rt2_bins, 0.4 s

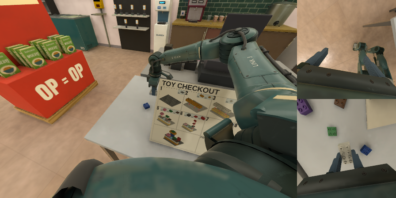R 520 -309 75, 1 0 -100, -71 70 0, 30. L 261 400 247, 0 0 -100, 0 -100 0, 110. Base. Head -29 45. Camera 101 -39 501, 62 -34 -70, -48 -88 0

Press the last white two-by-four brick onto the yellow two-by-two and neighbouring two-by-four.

0 99 74 147 128 129 163 254 128 128 128 128 128 128 0 128 128 128 128 128
